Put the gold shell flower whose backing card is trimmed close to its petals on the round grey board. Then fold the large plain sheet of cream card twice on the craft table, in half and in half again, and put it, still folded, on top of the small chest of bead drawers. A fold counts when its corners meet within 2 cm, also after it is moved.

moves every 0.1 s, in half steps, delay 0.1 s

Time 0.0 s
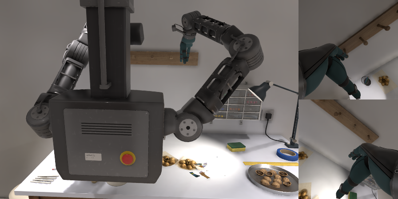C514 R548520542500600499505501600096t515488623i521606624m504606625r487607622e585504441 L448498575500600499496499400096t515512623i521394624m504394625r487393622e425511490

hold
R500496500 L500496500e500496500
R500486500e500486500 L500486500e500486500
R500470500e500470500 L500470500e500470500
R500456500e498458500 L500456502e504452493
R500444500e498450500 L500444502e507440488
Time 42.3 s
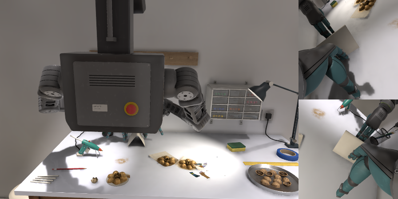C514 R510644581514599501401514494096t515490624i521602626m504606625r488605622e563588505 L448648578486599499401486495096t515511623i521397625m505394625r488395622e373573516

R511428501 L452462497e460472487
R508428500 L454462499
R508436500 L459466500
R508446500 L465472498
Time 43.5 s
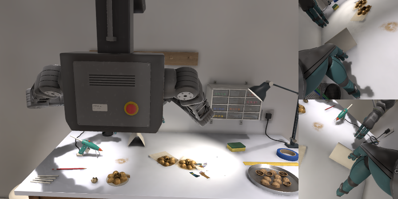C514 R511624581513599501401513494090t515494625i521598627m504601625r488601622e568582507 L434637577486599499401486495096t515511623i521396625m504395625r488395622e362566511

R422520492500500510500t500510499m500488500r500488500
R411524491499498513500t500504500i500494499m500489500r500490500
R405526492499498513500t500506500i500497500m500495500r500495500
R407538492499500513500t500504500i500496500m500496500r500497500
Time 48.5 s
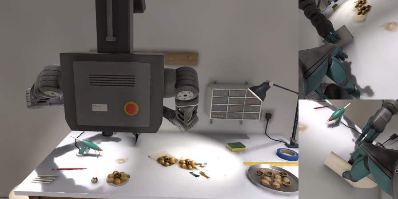C514 R481644578500600500400500494000t517533625i521547625m505547625r487548622e549591507 L434637577486599499401486495096t515511623i521396625m504395625r488395622e362566511

hold
Rm500499499
Rt499504499
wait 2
Re512490507
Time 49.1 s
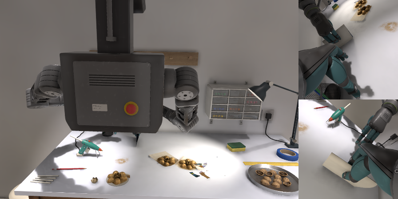C514 R481644578500600500400500493000t516531625i521546624m504547625r487548622e549591507 L434637577486599499401486495096t515511623i521396625m504395625r488395622e362566511

R498500500e527476516
Re535464524
Re535460524
Re531456525
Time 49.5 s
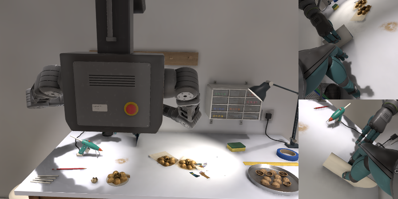C514 R481644578501600500400501493000t516531625i521546624m504547625r487548622e553587509 L434637577486599499401486495096t515511623i521396625m504395625r488395622e362567511

Re527456524
Re522454523
R500500500e518454524
Re513452526
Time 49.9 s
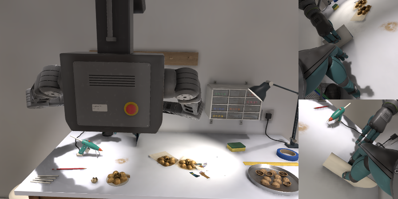C514 R481644578501600501400501493000t516531625i521546624m504547625r487548622e558578514 L434637577486599499401486495096t515511623i521396625m504395625r488395622e362567511

Re510452524
Re508452523
Re503452522
Re501452520
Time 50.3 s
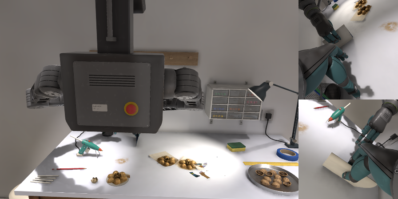C514 R481644578501600500400501493000t516531625i521546624m504547625r487548622e561569519 L434637577486599499401486495096t515511623i521396625m504395625r488395622e362567511

R500498498500502502500e502458516
R500498498503508505500
R501494496506516507500
R503494495509522510500
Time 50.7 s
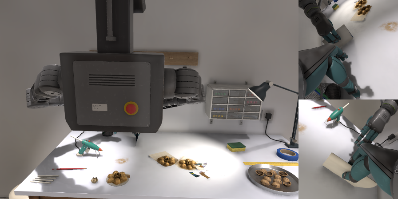C514 R481644578498600502400499497000t516531625i521546624m504547625r487548622e562561522 L434637577486599499401486495096t515511623i521396625m504395625r488395622e362566511

R501490494511526512500
R501490494514530513500
R501488494514532515500
R501490494514534515500
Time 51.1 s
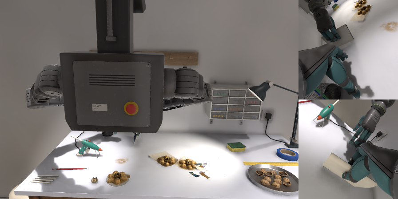C514 R481642577492599511402490515000t516531625i521546624m504547625r487548622e570559519 L434637577486599499401486495096t515511623i521396625m504395625r488395622e362566511

R500490492514532515500e531478490
R498492490512526514500e525500486
R495494489509522512500
R496496491509522512500
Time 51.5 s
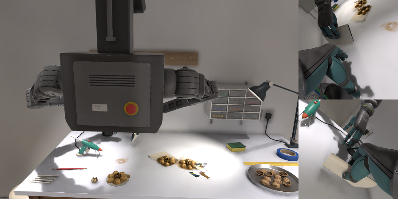C514 R480640576486597522408479533000t516531625i521546624m504547625r487548622e577556517 L434637577486599499401486495096t515511623i521396625m504395625r488395622e362567511

R499496494511526512500
R503496495514530513500
R502494493516534515500
R500496492516534515500
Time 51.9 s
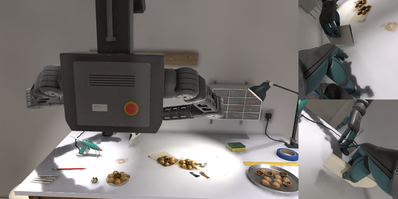C514 R479639575482593532418468547000t516531625i521546624m504547625r487548622e581573505 L434637577486599499401486495096t515511623i521396625m504395625r488395622e362567511

R498498492516534515500
R498498492516534515500
R498498490516534515500
R497500488516534515500
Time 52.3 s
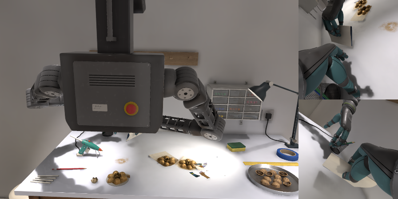C514 R479638574482587545435455561000t516531625i521546624m504547625r487548622e578593487 L434637577486599499401486495096t515511623i521396625m504395625r488395622e362567511

R495502489516534515500
R495504487516532515500e422566402
R495506487517532512500e410556401
R497510486517534512500e399546399
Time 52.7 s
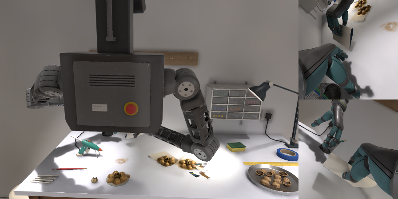C514 R479638572485580557455443568000t516531625i521546624m504547625r487548622e565607468 L434637577486599499401486495096t515511623i521396625m504395625r488395622e362567511

R496514484516534515500e392534405
R496516484514534515500e399522418
R497516486514534513500e413512441
R497516488515534513500e439504468
